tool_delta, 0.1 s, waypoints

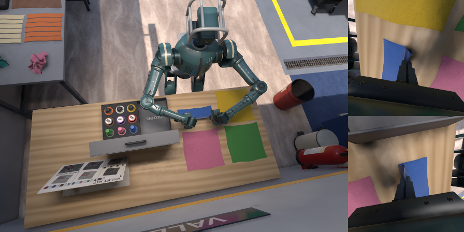R 204 1237 386, -5 94 35, -16 -35 92, 2. L 410 1236 416, -6 94 34, 15 35 -93, 2. Base. Camera 1287, 9 94 32, 99 -10 0

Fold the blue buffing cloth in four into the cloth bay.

R501476513493500500501 L500525513507500500501 B500500500
